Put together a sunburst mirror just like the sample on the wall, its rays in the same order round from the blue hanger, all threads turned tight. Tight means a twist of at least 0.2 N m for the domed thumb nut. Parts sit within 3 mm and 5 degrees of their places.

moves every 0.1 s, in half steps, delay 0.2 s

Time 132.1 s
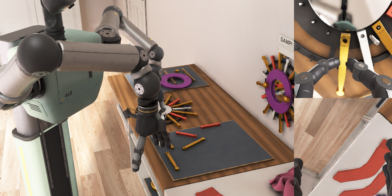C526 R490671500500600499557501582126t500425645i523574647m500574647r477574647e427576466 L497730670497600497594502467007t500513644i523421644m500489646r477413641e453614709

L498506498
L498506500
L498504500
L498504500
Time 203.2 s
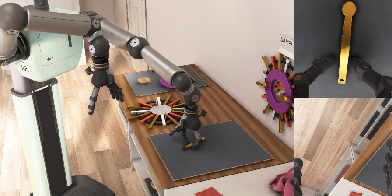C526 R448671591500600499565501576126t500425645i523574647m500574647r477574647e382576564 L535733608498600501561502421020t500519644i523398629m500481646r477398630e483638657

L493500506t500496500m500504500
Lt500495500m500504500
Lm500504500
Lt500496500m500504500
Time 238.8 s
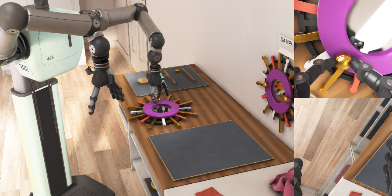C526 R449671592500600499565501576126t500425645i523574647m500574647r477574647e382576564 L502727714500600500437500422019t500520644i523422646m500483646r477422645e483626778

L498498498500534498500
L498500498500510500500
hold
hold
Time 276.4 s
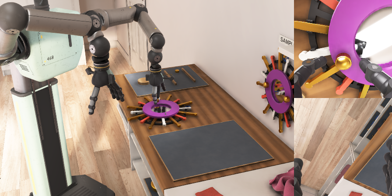C526 R449671591500600499565501576126t500425645i523574647m500574647r477574647e382576564 L502727714500600500476500403051t500535644i523400631m500466646r477398629e483627778

L501472512502496500500
L506482527502492500500
L513492548500486500500
L520498569500480502500
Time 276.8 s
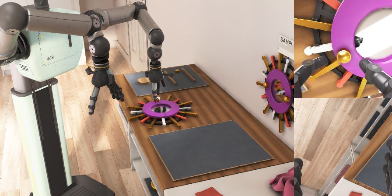C526 R449671591500600499565501576126t500425645i523574647m500574647r477574647e382576564 L502722714501600501477501403051t500535644i523397629m500466646r477398629e482624779

L527498590500474500500
L531498606500472500500
L535498615500472500500
L535498617500472500500
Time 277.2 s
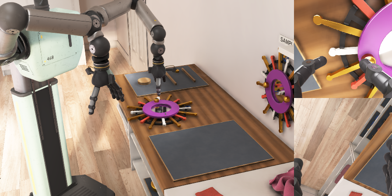C526 R449671592500600499565501576126t500425645i523574647m500574647r477574647e382576564 L507721729500600501492501400051t500535644i523397629m500466646r477398629e477608782

L535498615500472498500
L535498615500472498500e479484509
L535498615500472500500
L535498615500472500500
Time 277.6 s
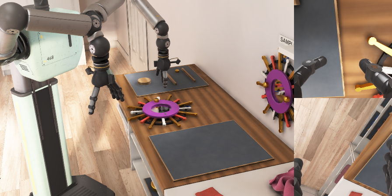C526 R449671592500600499565501576126t500425645i523574647m500574647r477574647e382577564 L515721754500600501513501401051t500535644i523397629m500466646r477397629e471596783

L535498617500472500500
L535498617500472500500
L535500617502470500500
L535500617502470500500
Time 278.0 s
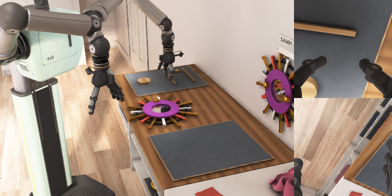C526 R449671592500600499565501576126t500425645i523574647m500574647r477574647e382577564 L523721779499600501534501406051t500535644i523397629m500466646r477397629e469596784

L533498616502472500500
L532500612500472498500
L529506600500474498500
L526512588502476500500
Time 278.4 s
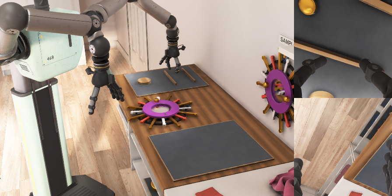C526 R449671592500600499565501576126t500425645i523574647m500574647r477574647e382577564 L531721805499600501553501416051t500535644i523397629m500466646r477397629e473603784

L520514561502482500500
L510512537502488500500
L499508523502492500500
L494502512
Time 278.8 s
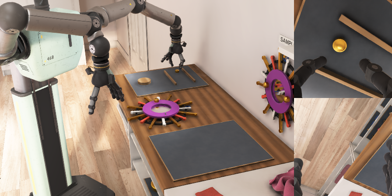C526 R449671592500600499565501576126t500425645i523574647m500574647r477574647e382577564 L538723823499600500567501426051t500535644i523397629m500466646r477397629e479618781

hold
L496496499
hold
hold
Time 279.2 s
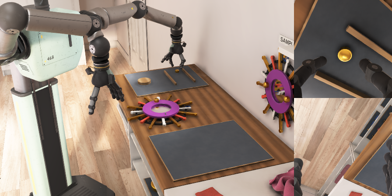C526 R448671591500600499565501576126t500425645i523574647m500574647r477574647e382577564 L538725826499600501570501428051t500535644i523397629m500466646r477397629e481623780

hold
L494498499
L493504497t500497500m500503500
L495512495t500495500m500504500
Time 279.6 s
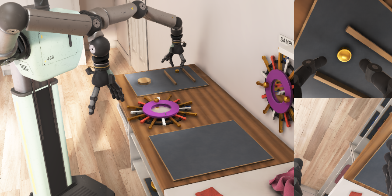C526 R449671592500600499565501576126t500425645i523574647m500574647r477574647e382577564 L539725826499600501570501428051t500535644i523397629m500466646r477397629e481623780

L495518495
L493522497t500496500m500504500
L494518499t500496500m500504500
L494510499t500496500m500504500
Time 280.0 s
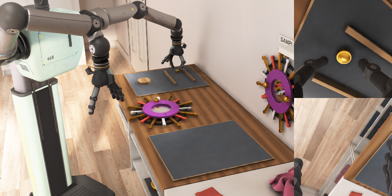C526 R449671591500600499565501576126t500425645i523574647m500574647r477574647e382577564 L539728826499600501570501428045t500532644i523397629m500469646r477397629e481624780

L495502497t500496500m500504500
L495498497t500496500m500504500
Lt500496500m500504500
Lt500496500m500504500
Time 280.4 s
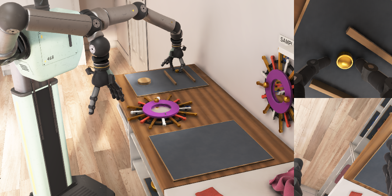C526 R449671592500600499565501576126t500425645i523574647m500574647r477574647e382577564 L538731826499600501570501428037t500528645i523397629m500474646r477397629e482625779

Lt500496500m500504500
Lt500496500m500504500
Lt500496500m500504500
L496494499t500496500m500504500
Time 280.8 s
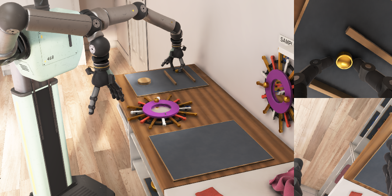C526 R449671591500600499565501576126t500425645i523574647m500574647r477574647e382577564 L539731826499600501570501428028t500524644i523397629m500478646r477397629e482625779

L496488499t500501500m500500501
L496478499t500490497i500503503m500516494r500503502
L496468499502500498500t500480491i500506505m500531484r500506505e491502506
L495460497t500471486i500506505m500540475r500506505e492500508
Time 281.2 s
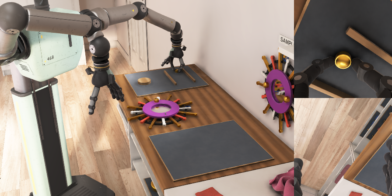C526 R449671591500600499565501576126t500425645i523574647m500574647r477574647e382577564 L539731826499600501570501428025t500522645i523397629m500480647r477397629e482625779

L492458494t500476488i500506505m500529482r500506505
L492458494t500507504i500496496m500487508r500495496
L493474495t500504504m500490508r500494495
Lt500503504i500494495m500492507
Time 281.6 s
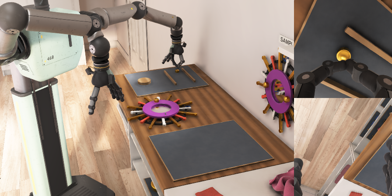C526 R448671592500600499565501576126t500425645i523574647m500574647r477574647e382577564 L539724826500600501570501428000t500510641i523403634m500499638r477404634e481624780

L493498497t500500502m500498503
Lt500497501m500502501
Lt500495500m500504500
Lt500495500m500505500
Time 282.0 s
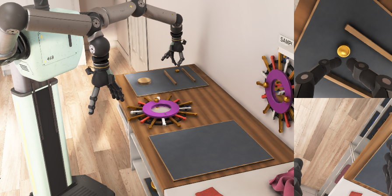C526 R448671591500600499565501576126t500425645i523574647m500574647r477574647e382577564 L539721826500600501570501428006t500514644i523397629m500490646r477398630e480621781

L494498499t500503500m500495500
L494500499t500508500m500490500
L493504497t500511500m500487500
L493506497498500500500t500512500m500487500
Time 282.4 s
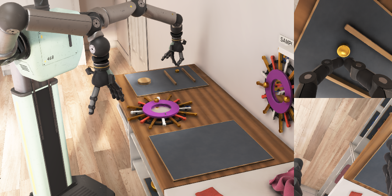C526 R449671591500600499565501576126t500425645i523574647m500574647r477574647e382577564 L539721826500600501570501428000t500510645i523397629m500493647r477398629e480621781

L493506497t500512500m500488500
L493508497
L496506499
L494508499
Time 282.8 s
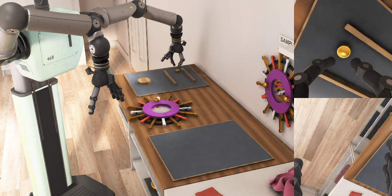C526 R449671591500600499565501576126t500425645i523574647m500574647r477574647e382577564 L538723826499600500570501428026t500523645i523397629m500479646r477398629e480623780

L494508499
L493510497
L494508499
L496508499
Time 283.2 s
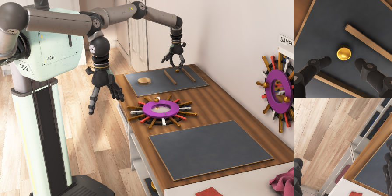C526 R449671591500600499565501576126t500425645i523574647m500574647r477574647e382577564 L538725826499600500570501428036t500528645i523397629m500474646r477398629e481624780

L496508499
L493508497
L494508499
L496508499
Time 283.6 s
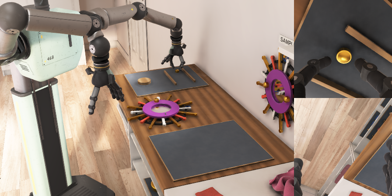C526 R449671592500600499565501576126t500425645i523574647m500574647r477574647e382577564 L538728826500600501570501428036t500528645i523397629m500474646r477398629e481625780

L496508499
L496508499
L496508499
L494508499
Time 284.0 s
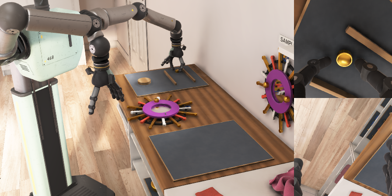C526 R449671592500600499565501576126t500425645i523574647m500574647r477574647e382577564 L538730826499600501570501428036t500528645i523397629m500474646r477398629e481625780

L494508499
L493496497
hold
hold
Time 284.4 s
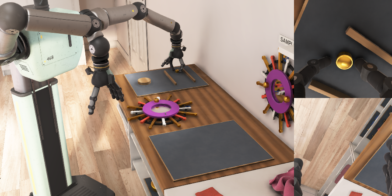C526 R448671591500600499565501576126t500425645i523574647m500574647r477574647e382577564 L538732826500600501570501428036t500528645i523397629m500474646r477398629e482625779

hold
L494496499
hold
Lt500497500m500503500
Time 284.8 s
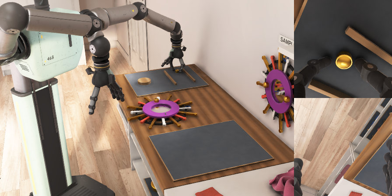C526 R449671592500600499565501576126t500425645i523574647m500574647r477574647e382577564 L539732826499600500570501428036t500528645i523397629m500474646r477398629e482625779

Lt500495500m500504500
L496496499
Lt500495500m500504500
Lt500495500m500504500
Lt500495500m500504500
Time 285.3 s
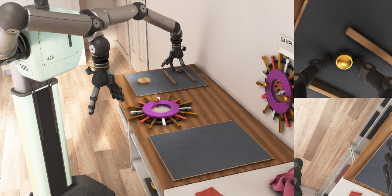C526 R449671591500600499565501576126t500425645i523574647m500574647r477574647e382577564 L539732826500600500570501428030t500525645i523397629m500477646r477398629e482625779

Lt500495500m500504500
Lt500499500m500501500
Lt500489496i500502502m500517494r500503503
Lt500479490i500505504m500532484r500506505
Lt500471485i500508506m500540476
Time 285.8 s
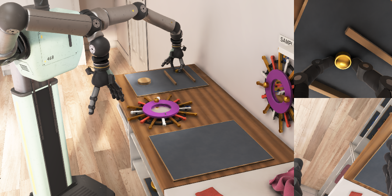C526 R449671591500600499565501576126t500425645i523574647m500574647r477574647e382577564 L539732826500600500570501428024t500522645i523397629m500480647r477398629e482625779

Li500507505r500506505
Li500506505m500540476r500506505
L493494497t500473487i500507504r500507505
Li500507504r500507505
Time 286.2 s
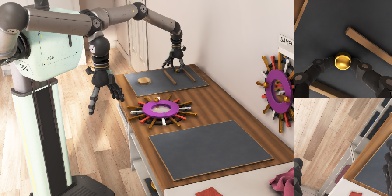C526 R449671592500600499565501576126t500425645i523574647m500574647r477574647e382577564 L539732826499600500570501428020t500519644i523404635m500482646r477403634e482625779

Li500507504
Li500507504r500505503
hold
Li500507504
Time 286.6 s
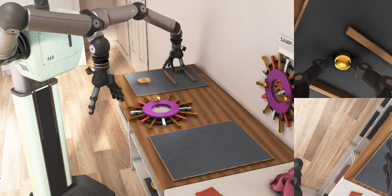C526 R449671592500600499565501576126t500425645i523574647m500574647r477574647e382577564 L538732826499600501570501428019t500519644i523413640m500482646r477411640e482625779

Li500507503r500503502
hold
hold
L495490497
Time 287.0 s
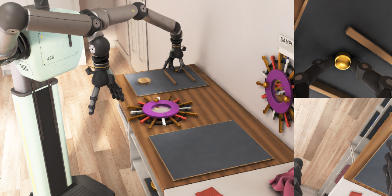C526 R449671591500600499565501576126t500425645i523574647m500574647r477574647e382577564 L538732826499600501570501428019t500519644i523421644m500482646r477415642e482625779

L495480497r500499499
L495472495502498500500
L494468493500496500500
L492468492500496500500r500502501
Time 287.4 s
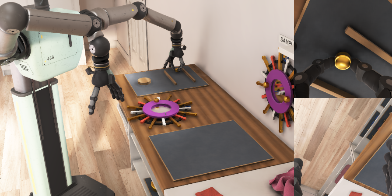C526 R449671592500600499565501576126t500425645i523574647m500574647r477574647e382577564 L539729826499600501570501428019t500519644i523423645m500482646r477416643e481625779

L492468492500494500500
L490470490500494500500
L489470480500484500500
L488470456500464500500
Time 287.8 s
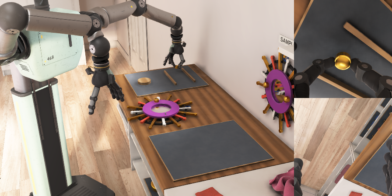C526 R449671591500600499565501576126t500425645i523574647m500574647r477574647e382577564 L539724824499600501572501431019t500519644i523423645m500482646r477416643e480620780

L483474428500442500500
L479484400500424500500
L475492385498414500500
L475496372498408500500
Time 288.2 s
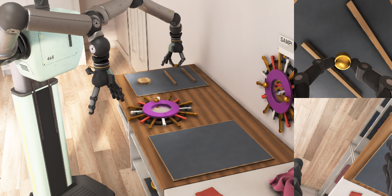C526 R449671592500600499565501576126t500425645i523574647m500574647r477574647e382577564 L536719813499600501591501458019t500519644i523423645m500482646r477417643e475609783

L474496370498408502500e481504515
L475498366498408502500e485514514
L476498368498408502500
L474498370498408502500
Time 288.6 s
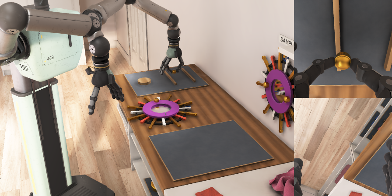C526 R449671591500600499565501576126t500425645i523574647m500574647r477574647e382577564 L531718786499600500597501525019t500519644i523423645m500482646r477417643e469605787

L474496369498408500500
L474496369498408500500
L475498372498408502500
L476498368498406502500
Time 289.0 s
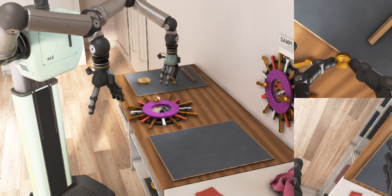C526 R449671591500600499565501576126t500425645i523574647m500574647r477574647e382577564 L527719761500600500566500575019t500519644i523423645m500482646r477417643e469609788

L476496370498408500500
L473498367498408500500
L473498373498410502500
L472498371498408502500
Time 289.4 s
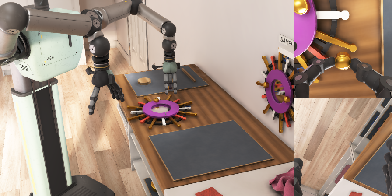C526 R449671591500600499565501576126t500425645i523574647m500574647r477574647e382577564 L521719729501600499495501600019t500519644i523423645m500482646r477417643e477618783

L476498378500412502500e562558422
L479498392500422502500e558528421
L482498404500428500500e550508425
L480508414500432500500e543502429
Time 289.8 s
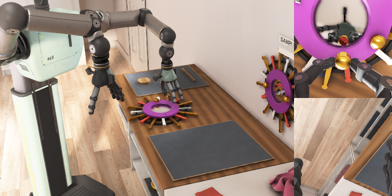C526 R449671591500600499565501576126t500425645i523574647m500574647r477574647e382576564 L517719705500600499441501581019t500519644i523423645m500482646r477417643e489632770

L481518418500432500500e541502421
L486520438500444500500e532496433
L491518459498464500500e519494457
L494508481498482500500e509496477
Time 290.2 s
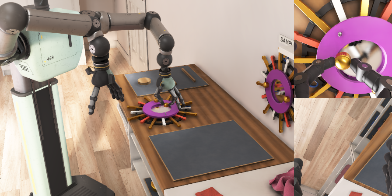C526 R448671591500600499565501576126t500425645i523574647m500574647r477574647e382576564 L513722683501600500406501535019t500519644i523423645m500482646r477417643e499633753

L495502495e504496491
Le501502496
hold
hold
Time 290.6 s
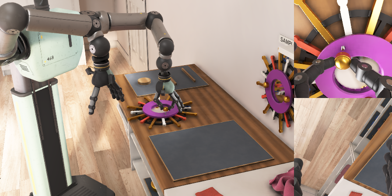C526 R449671592500600499565501576126t500425645i523574647m500574647r477574647e382576564 L512724680501600500403501524019t500519644i523423645m500482646r477417643e502632748

L498498498500498498500t500474488m500541475r500501500
L497496497
L496496493500500500500r500502501
L497496488r500503501
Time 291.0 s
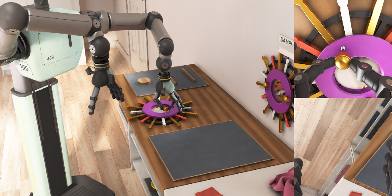C526 R449671591500600499565501576126t500425645i523574647m500574647r477574647e382576564 L512724679501600500403501523019t500519644i523423645m500482646r477418644e502632748

L497498488e507494484
L495498489e507492484
L495496489e507490484
L496498491
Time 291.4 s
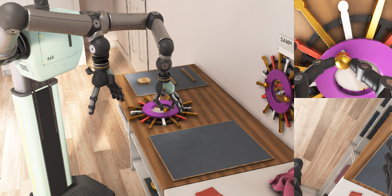C526 R449671591500600499565501576126t500425645i523574647m500574647r477574647e382576564 L512724678501600500403501523019t500519644i523423645m500482646r477421645e502631746

hold
L498502498
L498504498
L496506499
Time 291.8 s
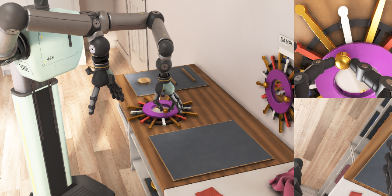C526 R449671591500600499565501576126t500425645i523574647m500574647r477574647e382576564 L512724676501600500403501523019t500519644i523423645m500482646r477422645e503630744

L496508501
L498508500
L498508500
L498498500
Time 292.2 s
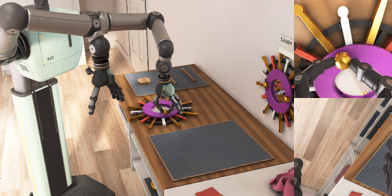C526 R449671591500600499565501576126t500425645i523574647m500574647r477574647e382576564 L512726676501600500403501523019t500519644i523423645m500482646r477422645e503631744

hold
hold
hold
hold
